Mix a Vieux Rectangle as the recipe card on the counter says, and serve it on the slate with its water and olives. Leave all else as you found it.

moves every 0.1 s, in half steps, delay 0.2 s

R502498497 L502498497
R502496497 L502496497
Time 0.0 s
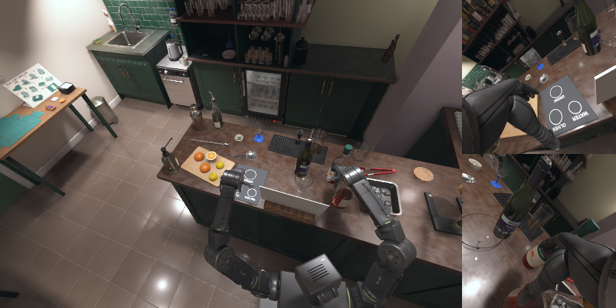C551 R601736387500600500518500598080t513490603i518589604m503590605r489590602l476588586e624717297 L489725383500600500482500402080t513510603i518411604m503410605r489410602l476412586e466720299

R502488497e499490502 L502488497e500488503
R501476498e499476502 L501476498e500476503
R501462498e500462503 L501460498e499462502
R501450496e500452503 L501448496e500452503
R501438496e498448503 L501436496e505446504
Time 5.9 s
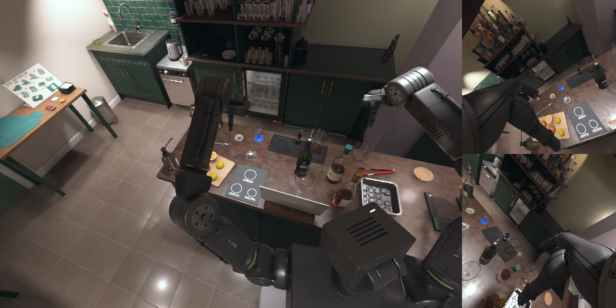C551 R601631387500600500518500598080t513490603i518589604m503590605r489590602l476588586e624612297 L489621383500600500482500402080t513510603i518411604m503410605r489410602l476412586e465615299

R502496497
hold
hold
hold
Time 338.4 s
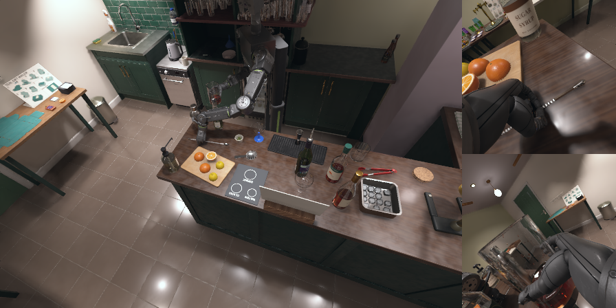C551 R442747590468516406405498532080t512491603i517591603m502590606r488589603l477588585e515754687 L414785507487595529526475593000t515467589i516454591m506463557r492466551l483467547e499716512

L504504501500498500500
L504504501499498502500
L504502498496496502500
L504502495493496503500
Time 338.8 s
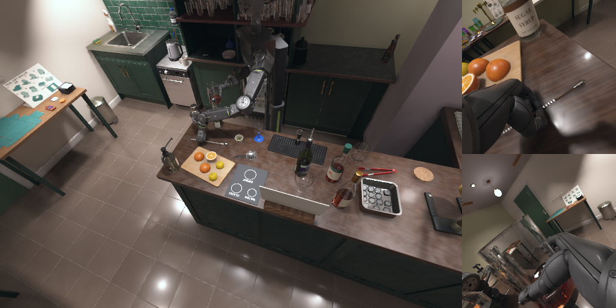C551 R442747590468516406405498532080t512491603i517591603m502590606r488589603l477588585e514754687 L414785507487595529526475593000t515467589i516455591m506463557r492466551l483467546e499716512

L503504492490494503500
L504504491489494505500
L504504491486494505500
L503504490486492505500t500496499i501504498l500500499
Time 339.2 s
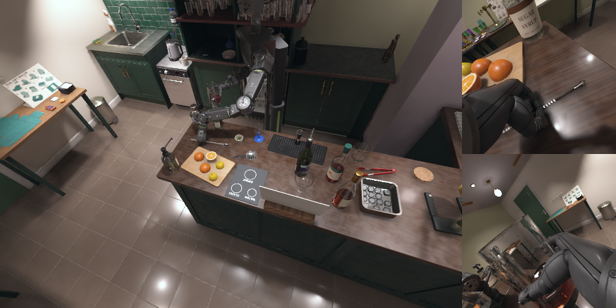C551 R442747590468516406405498532080t512491603i517591603m502590606r488589603l477588585e515754687 L414785506484595525524479595000t515467589i516455591m506463557r492466551l483467546e500716512

L503504490486492505500
L503504490488492506500t500495498i501505497m500500499r499499499l500499499
L503502492489494505500
L503502492492496504500
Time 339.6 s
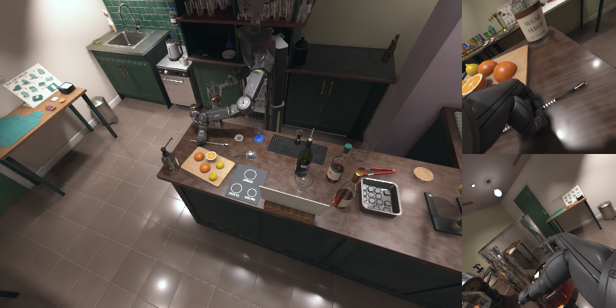C551 R442747590468516406405498532080t512491603i517591603m502590606r488589603l477588585e514754687 L414785504480596518520486597000t515467589i516455591m506463557r492466551l482467546e500717513

L504502495493498503500t500494498i501506496m500500498r500500498l500500499
hold
Lt500493497i501507495r500499498l500500499
hold
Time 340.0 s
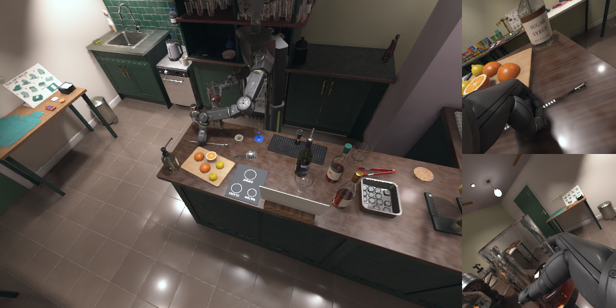C551 R442747590468516406405498532080t512491603i517591603m502590606r488589603l477588585e514754687 L414785502477597513519491598000t515466589i516455591m506463555r491465549l482466545e500718513

Lt500492497i502508495m500499499r500499499l500499499
hold
Lt500494498i501507496r500500499
Lt500498499i500503498m500501500
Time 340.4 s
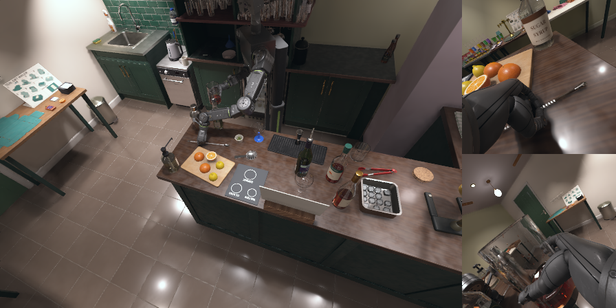C551 R442747590468516406405498532080t512491603i517591603m502590606r488589603l477588585e514754687 L414785502477597512518492598000t515466589i516455591m506462554r491464548l482465544e500718513

Lt500501500i500499500m500501501r500500501l500501501
Lt500502500r500500501
Lt500502500i500498500
Lt500502500
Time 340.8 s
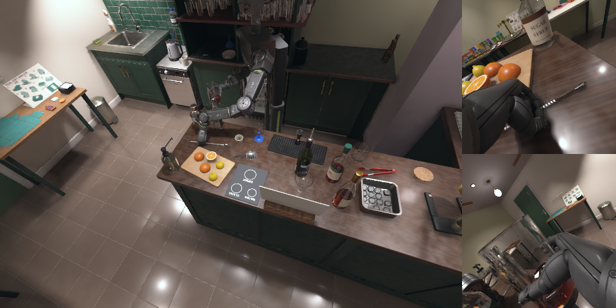C551 R442747590468516406405498532080t512491603i517591603m502590606r488589603l477588585e514754687 L414785502477597512518492598000t515467589i516454591m506463554r492464548l481465544e500718513

Li499499500
Lt500501500i499498500
hold
Lt500499500
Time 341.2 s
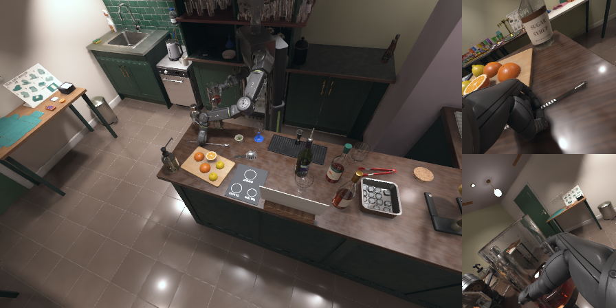C551 R442747590468516407405498532080t512491603i517591603m502590606r488589603l477588585e515754687 L414785502478597512518492598000t515469589i516453591m506463555r492464549l481466544e501718513

hold
L500500503
L500502503i500500501
hold
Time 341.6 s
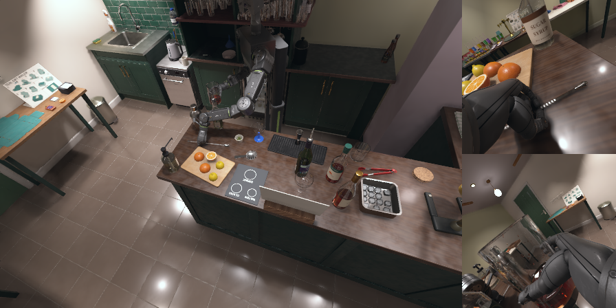C551 R442747590468516407405498532080t512491603i517591603m502590606r488589603l477588585e515754687 L414785502478597512518492598000t515469589i515451590m506463555r492464549l481466544e500718513

L500504503t500500502m499500508r500502507l501501506
Lt500497502i500503502
hold
Lt500501500i500499501m500500502
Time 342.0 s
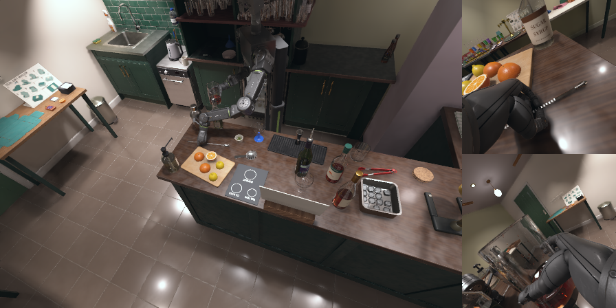C551 R442747590468516406405498532080t512491603i517591603m502590606r488589603l477588585e514754687 L414785502477597512518492598000t515468590i516452590m505464559r492466552l482467547e500718513

L502504504t500498498i500501499
Lt501494496i501505497m500500497r500500498l500500498
Lt501491495i501508496
Lr500500497l501500498
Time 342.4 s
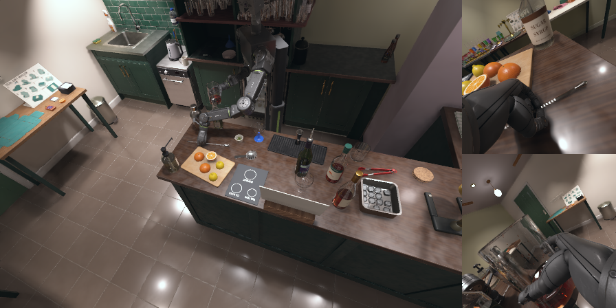C551 R442747590468516406405498532080t512491603i517591603m502590606r488589603l477588585e514754687 L414785502477597512518492598000t515467590i516453590m505464562r492466555l482467550e500718513

Lt501492496m500500497l501500498
L502502504r500500498
Lm500500497r500500498l500500498
Lm500500497r500500498l500500498
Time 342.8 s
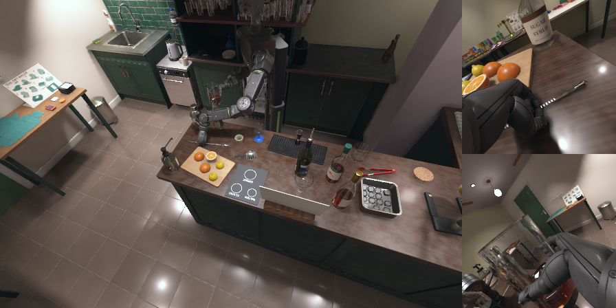C551 R442747590468516407405498532080t512491603i517591603m502590606r488589603l477588585e515754687 L414786502477597512518492598000t515466589i516454590m505463558r492466552l483467547e500718513

hold
Lm500500498r500500498l500500498
hold
Lm500499498r500499498l500499498
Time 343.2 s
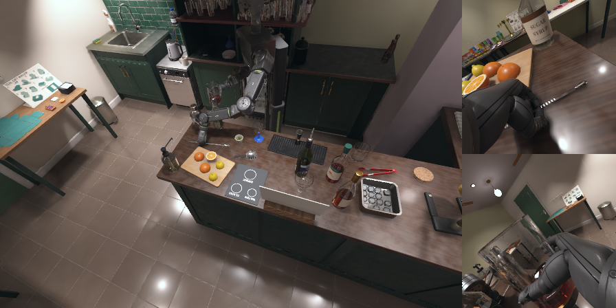C551 R442747590468516407405498532080t512491603i517591603m502590606r488589603l477588585e515754687 L414786502477597512518492598000t515466589i516454590m505463555r492466550l482467545e500718513

hold
R496500505500498500500 L502498504502500501500
R486502505500492500500 L502488504503500507500
R467508508500482500500 L502468504507500515500r500499499l500499499
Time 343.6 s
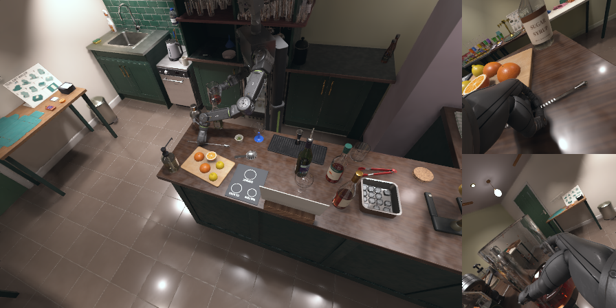C551 R442747590468516406405498532080t512491603i517591603m502590606r488589603l477588585e514754687 L414786502477597512518492598000t515466589i516454590m505462553r492466548l482466543e500718513

R439516513502470501500 L502440504510500527500t501494497i501506497
R411524520502458501500 L505418504515500538500t501497499i501503499
R388528525502450501500 L503404502517502545500r499499499
R374530530503448500500 L503400502519504549500t501496498i501504498
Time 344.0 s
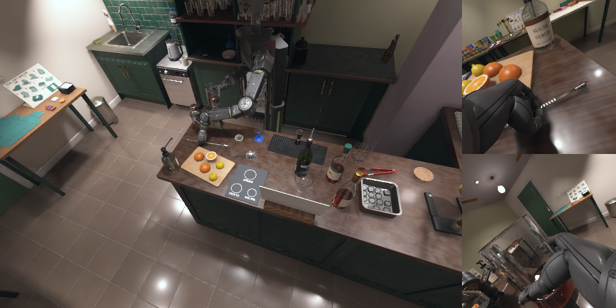C551 R436750590479516403402497520080t512491603i517591603m502590606r488589603l477588585e499753695 L413780502468593516519490598000t515466589i516454590m505462553r492465547l482465543e506716509

R376528531503454500500 L503398502520506547500t501495497i501505497e566462464
R393522528503464500500 L504400501522508548500t501494497i501506497e563460467
R422514522503476500500 L504400501523508546500t501493496i501507496e560460472
R454506516500486500500 L507402500523510546500t501492496i501508496e556464477
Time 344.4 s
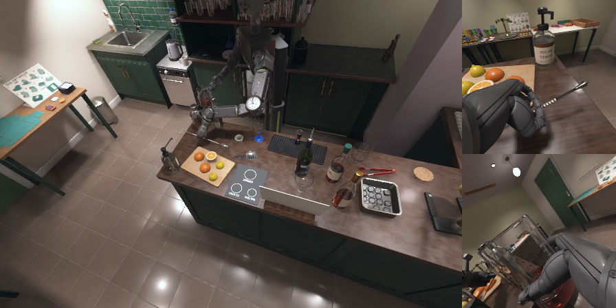C551 R417756593508517402400497491080t512491603i517591603m502590606r488589603l477588585e472741703 L413763503445579526524485596000t515466589i516454591m505462553r491464547l482465542e518710502

R479500509 L507400500523510546500e550468482
L506404502522510548500e545472486
R499496504502500501500 L504410501522512548500t501492496i500508495
R500498503 L503418502519512549500
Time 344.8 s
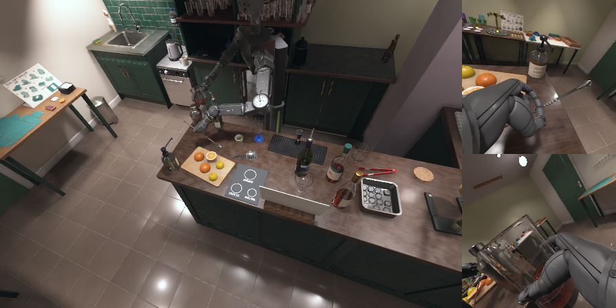C551 R409757596517517403402498483080t512491603i517591603m502590606r488589603l477588585e466737703 L412746503429558539534480592000t515466589i518454591m505462553r491464547l482465542e527704498

L503422502518514547500
L503424502516514549500
L503424502516514549500
L503426502516512549500t503491496i496508495
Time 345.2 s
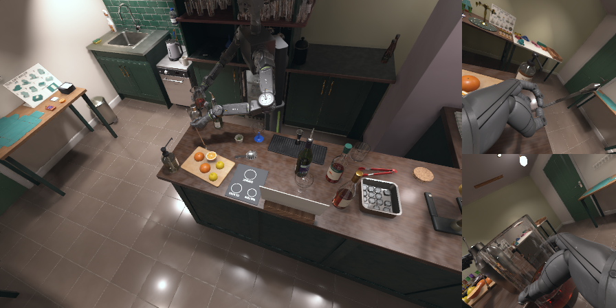C551 R409758596517518403402497483080t512491603i517591603m502590606r488589603l477588585e465737703 L412732503419532550546481587000t514466589i521456590m505462553r491464547l482465542e533703498

L503428502515512551500
L503434500514512549500
L503438500512512551500
L505440504512510545500
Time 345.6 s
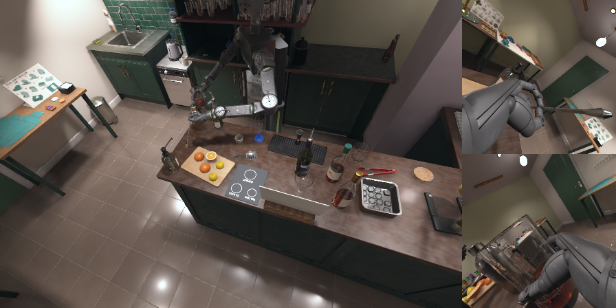C551 R409758596517518403402497483080t512491603i517591603m502590606r488589603l477588585e465737703 L412718504419504558557487581000t514465589i519455591m505462553r491464547l482465542e536712501

L506436509509508539500
L508424520506506526500
L511406535503504517500t504493496i499508495
L515388548t504494497i499507496
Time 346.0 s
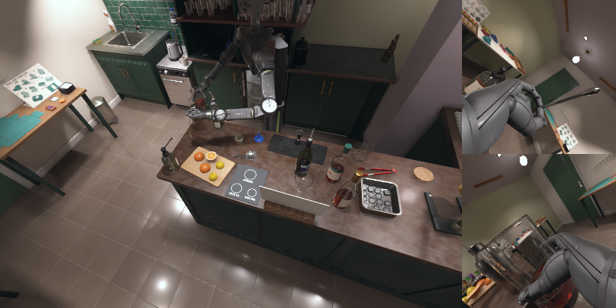C551 R409758596517518403402497483080t512491603i517591603m502590606r488589603l477588585e465737703 L413707504424480562564497577000t515465590i519455591m505462553r491464547l482465542e534720506

L518378553t503495497i498506496
L517374559t502495498i499505497
L516376566t501494497e488460479
L511386580t501493497i501506497
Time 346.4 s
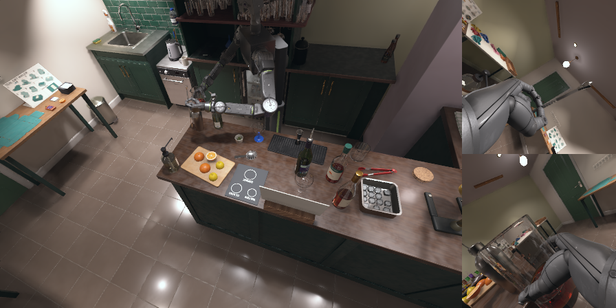C551 R409758596517518403402497483080t512491603i517591603m502590606r488589603l477588585e465737703 L414689511426476563565499576000t516466590i516454591m505462553r491464547l482465542e535714502

L505402595500502500500t501492496i501507496
L501422612500506500500t501491495i501508495
L496446625t502494497i501505497
L492468633499508502500t501497499i500504498
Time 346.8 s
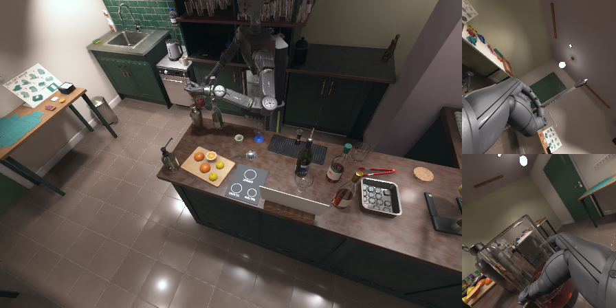C551 R409758596517518403402497483080t512491603i517591603m502590606r488589603l477588585e465737703 L416671524426476563565499576000t516466590i516454591m505462553r491464547l482465542e529711501

L489488638499508502500e413548541
L488502639499508502500r500500501e411550551
L488512639500508500500t501496498l500500501e414552561
L486518638500508500500e416554572
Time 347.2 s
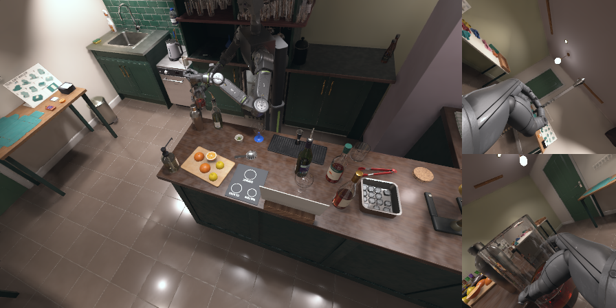C551 R409758596517518403402497483080t512491603i517591603m502590606r488589603l477588585e465737703 L414666546429476566568499573000t516467591i516454591m505462553r491464547l482465542e515719507

L487524637500508500500e422554580
L487528637500508500500e429552587
L487532634500508500500e437550593
L487532627499508502500e446544592
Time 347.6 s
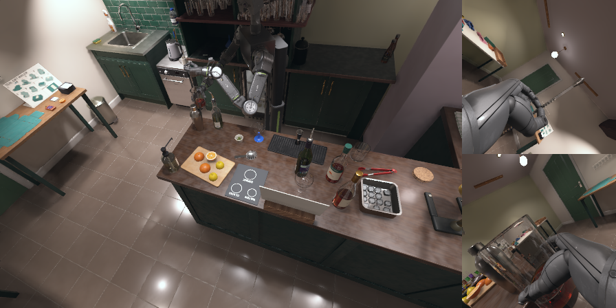C551 R409758596517518403402497483080t512491603i517591603m502590606r488589603l477588585e465737703 L411670569431476569571499571000t516467590i516454591m505462553r491464548l481465543e502728521

L489530618500508500500m500500501e455538586
L491524597i501504497
L495516571500506500500t500496498
L498510543
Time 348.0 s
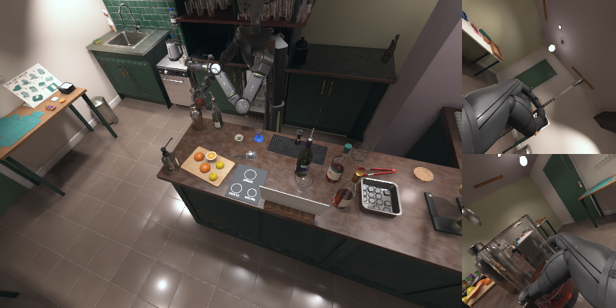C551 R409758596517518403402497483080t512491603i517591603m502590606r488589603l477588585e465737703 L409675590434476572574499567000t516467590i516454591m505462553r491464548l481465543e494735536

L502504521
hold
hold
hold
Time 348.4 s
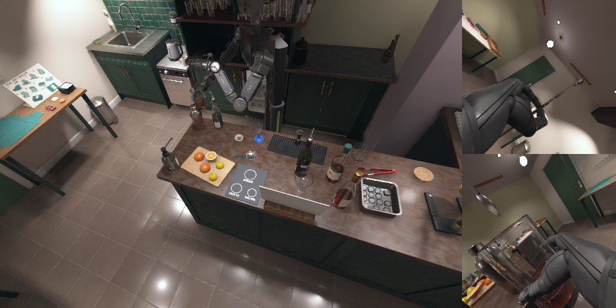C551 R409758596517518403402497483080t512491603i517591603m502590606r488589603l477588585e465737703 L408677598436476573575499566000t515467590i516454591m505462554r491464548l481465543e492737540

hold
hold
R506496499 L505498496
hold
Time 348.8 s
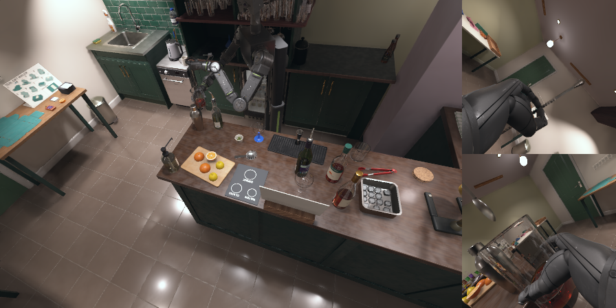C551 R409758596517518403402497483080t512491603i517591603m502590606r488589603l477588585e465737703 L408677598436476573575499566000t515467590i516454591m505462554r491464548l481465543e492737540

hold
hold
hold
L507510500500500497500
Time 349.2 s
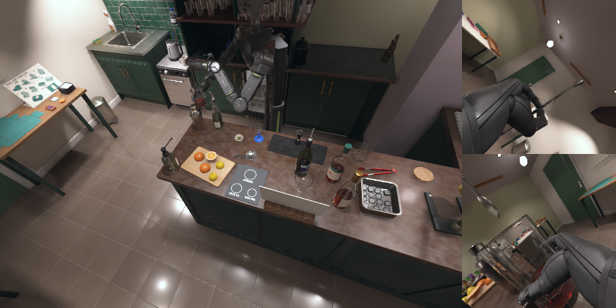C551 R409758596517518403402497483080t512491603i517591603m502590606r488589603l477588585e465737703 L408677597436476573575499566000t515467590i516454591m505462554r491464548l481465543e493737540

L507524500501500496500
L507546500502500494500
L504564501e540526507
L502576504e546530511
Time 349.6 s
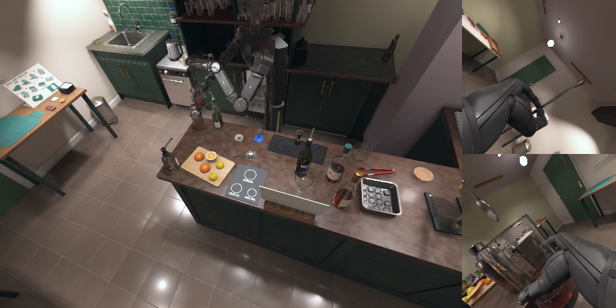C551 R409758596517518403402497483080t512491603i517591603m502590606r488589603l477588585e465737703 L408680597436477573575498566000t515467590i516454591m505462554r491464548l481465543e495738540

L498582506e545532516
L495578511e540530524
L489572515
L485566517
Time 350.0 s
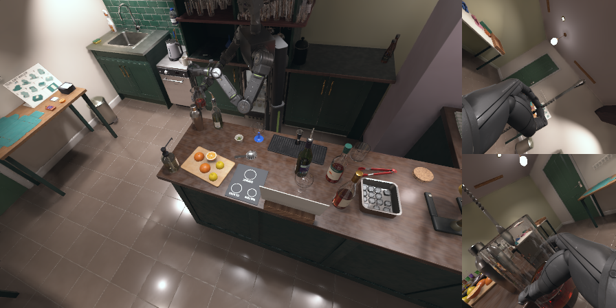C551 R409758596517518403402497483080t512491603i517591603m502590606r488589603l477588585e465737703 L408692598435477573575497566000t515467590i516454591m505462554r491464548l481465543e503744542

L483560517
L485550514
L491540513
L501526513501500498500
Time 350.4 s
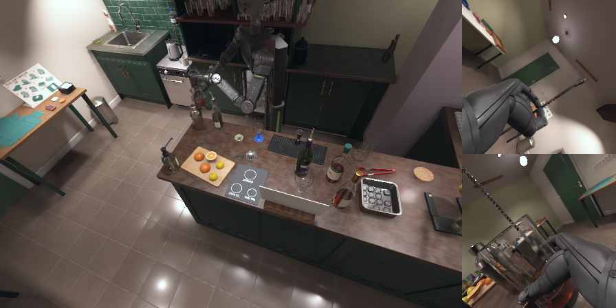C551 R409758596517518403402497483080t512491603i517591603m502590606r488589603l477588585e466737703 L405704600435477573575497566000t515467590i516454591m505462554r491464548l481465543e507748549

L513514512
L528508513e516508505
L541506512e527510500
L550506502
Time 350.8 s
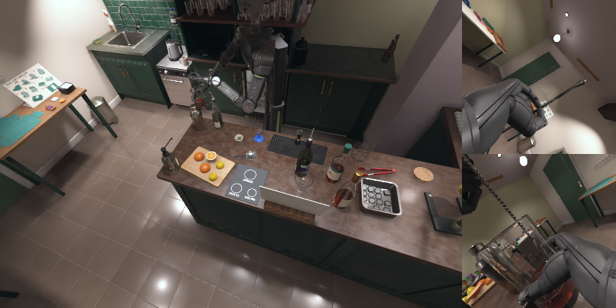C551 R409758596517518403402497483080t512491603i517591603m502590606r488589603l477588585e466737703 L405708603435477573575496566000t515467590i516454591m505462554r491464548l481465543e509750552

L554506487
L548506468
L534508453
L513508445t501495498i501505498
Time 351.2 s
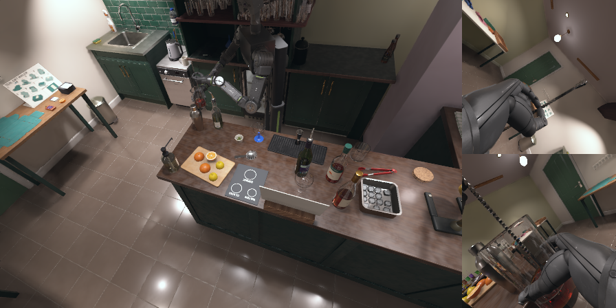C551 R409758596517518403402497483080t512491603i517591603m502590606r488589603l477588585e466737703 L412710602435477573575496566000t515467590i516454591m505462554r491464548l481465543e516751549

L493508445t501494497i501506497m500500499
R503494500 L473508456t501493496i501507496r500500499
L458506469t501496498i501504498l501500499
L450504491l501500500e462496515
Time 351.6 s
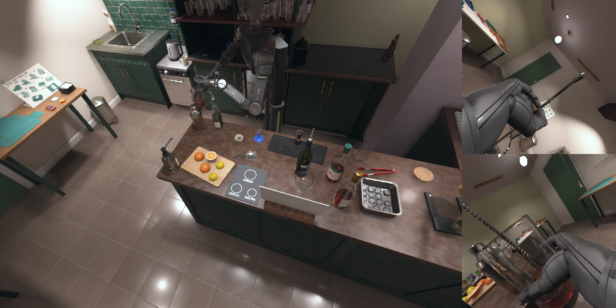C551 R409758596517518403402497483080t511491603i517591603m502590606r488589603l477588585e465737703 L414711594435477573575496566000t515467590i516454591m505462553r491464548l481465543e519750543

L450504511i501504498
L459504532
L473506547t500494498i500505497
L494506555t500496498
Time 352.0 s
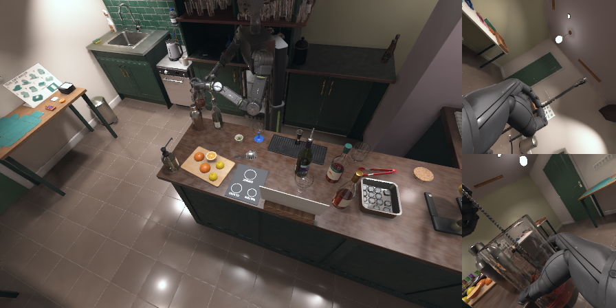C551 R409757596517518403402497483080t511491603i517591603m502590606r488589603l477588585e465737703 L405712592435477573575496566000t516467590i516454591m505462553r491464547l482465543e513749547

L514506555i501504498
L535504543i501504498
L550506529e533514519
L557504510m500500501e541510498
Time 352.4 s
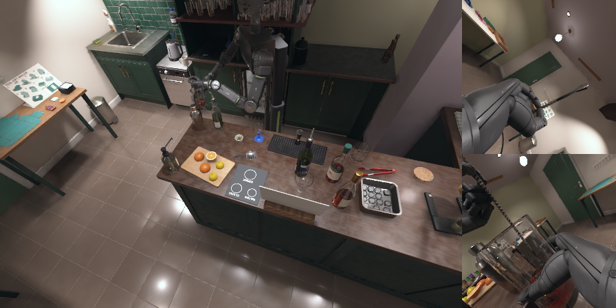C551 R409757596517518403402497483080t512491603i517591603m502590606r488589603l477588585e465737703 L404714601435477573575496566000t515467590i516454591m505462553r491464547l482465543e513752556

L557502490
L548500468
L534498453
L513498445
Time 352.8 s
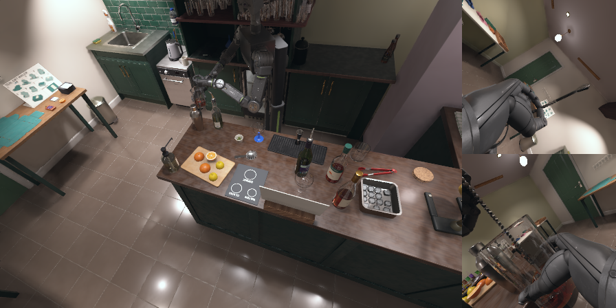C551 R409757596517518403402497483080t512491603i517591603m502590606r488589603l477588585e465737703 L412714602435478573575496566000t515467590i516454591m505462553r491464547l482465543e520753554

L493498445
L473498456
L458498469
L450498491
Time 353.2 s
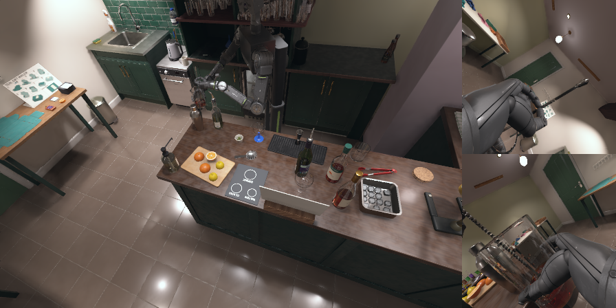C551 R409757596517518403402497483080t512491603i517591603m502590606r488589603l477588585e465737703 L414715594435477573575496566000t515467590i516454591m505462554r491464547l482465543e521751547

L449498512
L459498532t502495498e453496528
L473496547e461500536
L494496552i501505497e479504539
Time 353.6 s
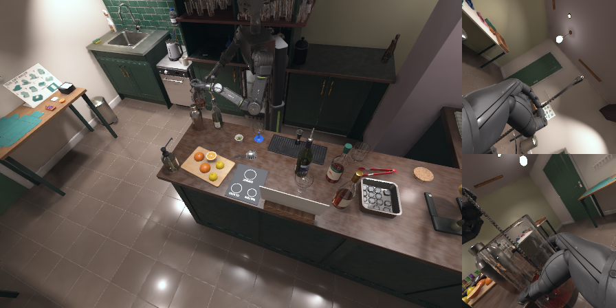C551 R409757596517518403402497483080t512491603i517591603m502590606r488589603l477588585e465737703 L405715592435477573575496566000t515467590i516454591m505462554r491464547l482465543e514750549

L514496555t500496498i500504497
L535498543
L549498531
L557498510i501504498
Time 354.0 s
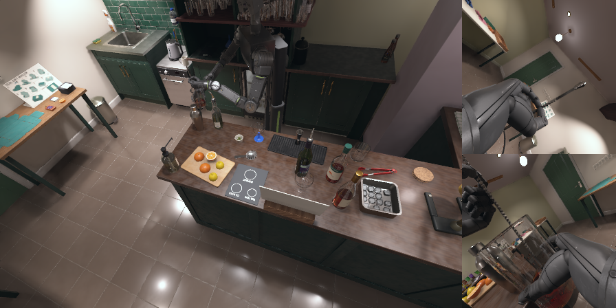C551 R409757596517518403402497483080t512491603i517591603m502590606r488589603l477588585e466737703 L404714601435477573575496566000t516467590i516454591m505462554r491464547l482465543e513752555

L557500490
L548500468
L536500454e531494454
L514498446
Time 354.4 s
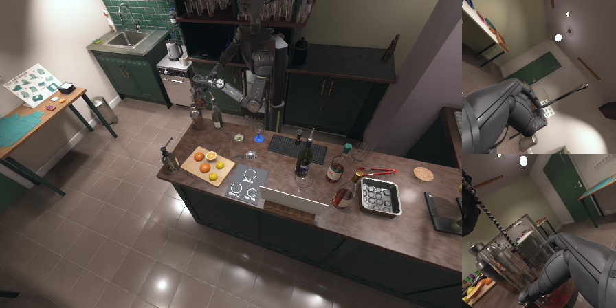C551 R409757596517518403402497483080t512491603i517591603m502590606r488589603l477588585e465737703 L412715602435478573575496566000t515467590i516454591m505462554r491464547l482465543e520753555

L493498445
L471498454
L458498469
L450498491
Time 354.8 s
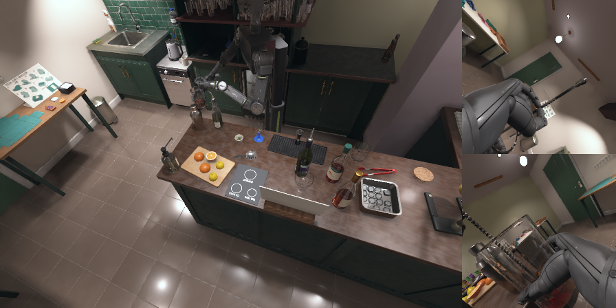C551 R409757596517518403402497483080t512491603i517591603m502590606r488589603l477588585e465737703 L414715594435477573575496566000t515467590i516454591m505462554r491464547l482465543e521751547

L450496511
L459496532
L473496544t501494497i501506497e463502537
L494496552t501496498i500505498m500500499e478506541
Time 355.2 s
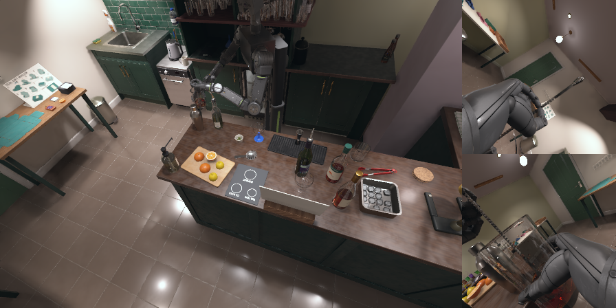C551 R409757596517518403402497483080t512491603i517591603m502590606r488589603l477588585e465737703 L405715592435477573575496566000t515467590i516454591m505462554r491464547l482465543e514750549

L514498555i500504498e496508536
L534498545e514510525
L546498531e525510513
L539498518m500500501e522506504
